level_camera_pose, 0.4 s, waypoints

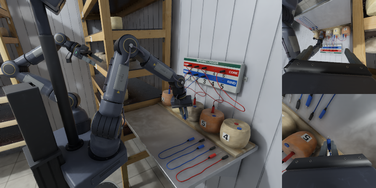R 235 427 727, 27 96 3, -92 24 32, 12. L -268 112 860, 82 58 -5, 6 0 100, 110. Base. Camera 1404, -2 36 93, 100 5 0
R559607432527596503408524532012 L433528465582558495506500600110 B500500500

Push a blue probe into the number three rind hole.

R560592435562574524433535565000 L433528465581558496505500600110 B501500500
